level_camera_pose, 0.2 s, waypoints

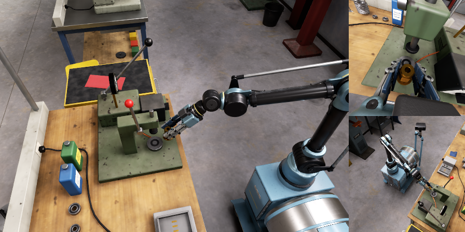R -33 928 701, -75 64 -16, -22 -1 98, 39. Camera 1059, 0 76 65, 100 0 0
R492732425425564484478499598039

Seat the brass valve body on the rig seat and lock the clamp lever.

R488733425425564484478499598029
